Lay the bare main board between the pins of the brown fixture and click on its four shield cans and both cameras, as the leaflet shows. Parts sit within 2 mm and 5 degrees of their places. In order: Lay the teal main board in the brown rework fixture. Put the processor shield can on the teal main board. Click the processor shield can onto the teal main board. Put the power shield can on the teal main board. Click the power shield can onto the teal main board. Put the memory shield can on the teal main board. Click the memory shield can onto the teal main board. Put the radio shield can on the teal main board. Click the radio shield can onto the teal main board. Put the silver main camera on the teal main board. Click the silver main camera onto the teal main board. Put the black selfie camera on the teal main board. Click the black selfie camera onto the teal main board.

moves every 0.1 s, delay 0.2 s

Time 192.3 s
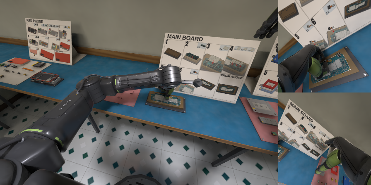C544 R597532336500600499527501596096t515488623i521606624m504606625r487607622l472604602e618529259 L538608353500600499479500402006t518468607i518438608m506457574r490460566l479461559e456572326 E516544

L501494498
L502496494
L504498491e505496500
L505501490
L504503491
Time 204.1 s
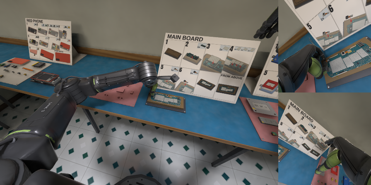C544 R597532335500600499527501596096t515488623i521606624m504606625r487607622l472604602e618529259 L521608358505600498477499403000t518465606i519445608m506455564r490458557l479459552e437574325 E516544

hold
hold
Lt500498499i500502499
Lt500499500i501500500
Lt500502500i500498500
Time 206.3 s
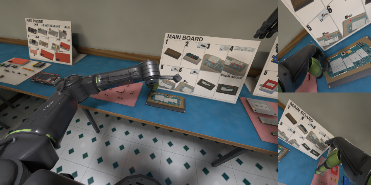C544 R597532336500600499527501596096t515488623i521606624m504606625r487607622l472604602e618529259 L521606358500600500477500403004t517467607i518439608m506456574r490460566l479461560e439572326 E516544

L499503498
L499503499
L499501499
L499500499
hold
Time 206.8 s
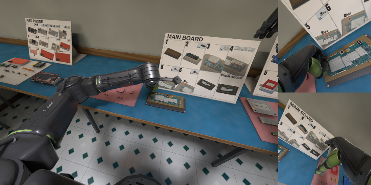C544 R597532336500600499527501596096t515488623i521606624m504606625r487607622l472604602e618529259 L521608357500600500477499403004t517467607i518439608m506456574r490460566l479461560e439573326 E516544

hold
hold
L499499499
L499499498
hold
L499499498
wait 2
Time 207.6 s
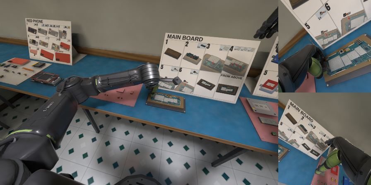C544 R597532335500600499527501596096t515488623i521606624m504606625r487607622l472604602e618529259 L521608357500600500477500403004t517467607i518439608m506456574r490460566l479461560e439573326 E516544

L499499499
hold
hold
hold
hold
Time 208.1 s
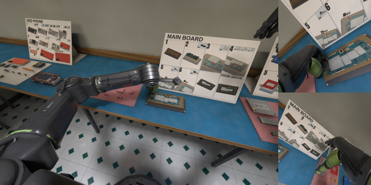C544 R597532336500600499527501596096t515488623i521606624m504606625r487607622l472604602e618529259 L521608356500600500477500403004t517467607i518439608m506456574r490460566l479461560e439574326 E516544

L499499499
hold
hold
L499498500
hold
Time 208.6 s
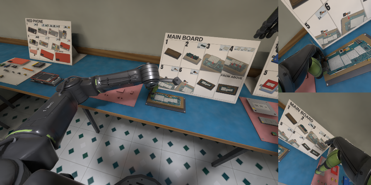C544 R597532336500600499527501596096t515488623i521606624m504606625r487607622l472604602e618529259 L521608356500600500477500403004t517467607i518439608m506456574r490460566l479461560e439574326 E516544

L500495501
L500492500
L501494496
L503498493
L504501492e503498501
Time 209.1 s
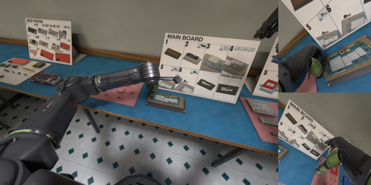C544 R597532336500600499527501596096t515488623i521606624m504606625r487607622l472604602e618529259 L521606357500600500477500403004t517467607i518439608m506456574r490460566l479461560e439573326 E516544

L503503493
L501503496
L500503498
L500503499
L499503499
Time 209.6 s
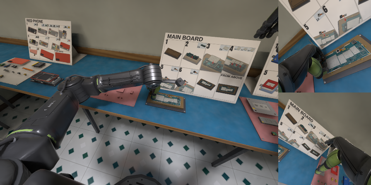C544 R597532336500600499527501596096t515488623i521606624m504606625r487607622l472604602e618529259 L522607354500600500477500403004t517467607i518439608m506456574r490460566l479461560e440572326 E516544

L499504499
L499504499
L499504499i499500501
hold
hold
L499501499i499499502
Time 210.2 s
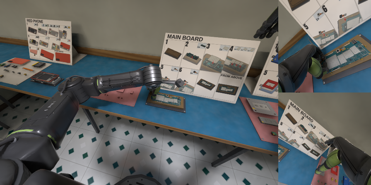C544 R597532336500600499527501596096t515488623i521606624m504606625r487607622l472604602e618529259 L523608354500600500477500403004t517467606i518440607m506456574r490460566l479461560e440573326 E516544

L499498499
L499495499
L499492499
L499490499500501500500
L498488499i500500499
L496484499500502499500
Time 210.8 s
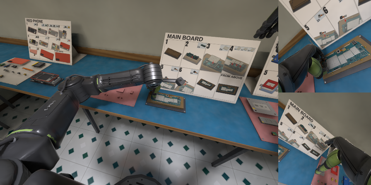C544 R597532336500600499527501596096t515488623i521606624m504606625r487607622l472604602e618529259 L523606354500600500477500403004t517467606i518439609m506456574r490460566l479461560e441572326 E516544

L494482499501502499500
L491487499501502500500
L491492499
L494496500
L497498500
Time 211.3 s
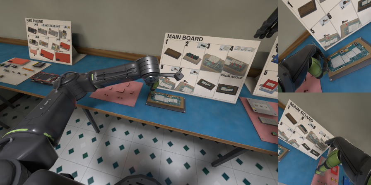C544 R597532335500600499527501596096t515488623i521606624m504606625r487607622l472604602e618529259 L520599353500600501473501404004t517467606i518439608m506456574r490460566l479461560e438569327 E516544

hold
L499500499
hold
hold
L499492499t500506500i499494500
L498485498t499516502i498483500
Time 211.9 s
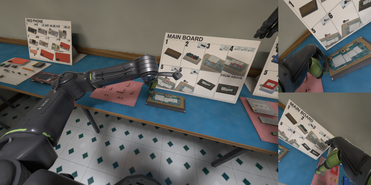C544 R597532336500600499527501596096t515488623i521606624m504606625r487607622l472604602e618529259 L519599354500600500473500404004t517467606i518439608m506456574r490460566l479461560e437569326 E516544

L496478495t496521509i497478509
L494472492t497515508e499483502
L490466486t497509505i499493505
L487464480t499504501
L486468479e489475500
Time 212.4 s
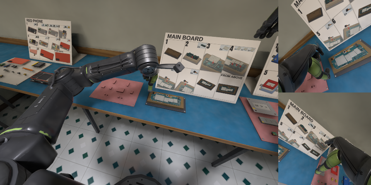C544 R597532335500600499527501596096t515488623i521606624m504606625r487607622l472604602e618529259 L517588351500600501473501404037t514488615i515416616m506456574r490460566l479461560e437564327 E516544

L487476481499501500500t501501500e486471498
L489483485e488474496
L493488489t501500500e492482497
L495494493e497491498
Le498492499
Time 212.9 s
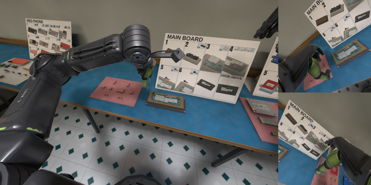C544 R597532336500600499527501596096t515488623i521606624m504606625r487607622l472604602e618529259 L511576342500600500473500404040t515491615i515416616m506456574r490460566l479461560e431551326 E516544

L499499499
hold
hold
hold
hold
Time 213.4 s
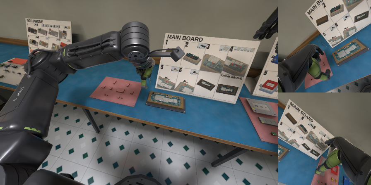C544 R597532336500600499527501596096t515488623i521606624m504606625r487607622l472604602e618529259 L510574340500600500473500404040t515490615i515416616m506456574r490460566l479461560e430548326 E516544

hold
hold
hold
hold
hold
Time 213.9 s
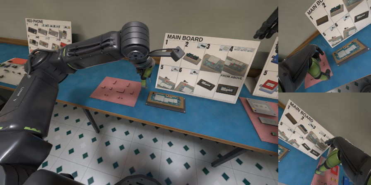C544 R597532336500600499527501596096t515488623i521606624m504606625r487607622l472604602e618529259 L510574340500600500473500404040t515490615i515416616m506456574r490460566l479461560e430548326 E516544

hold
hold
hold
hold
hold
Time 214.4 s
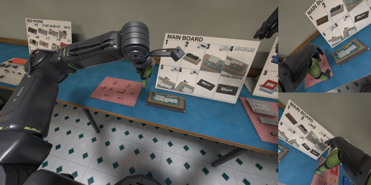C544 R597532336500600499527501596096t515488623i521606624m504606625r487607622l472604602e618529259 L510574340500600500473500404040t515490615i515416616m506456574r490460566l479461560e430548326 E516544

done
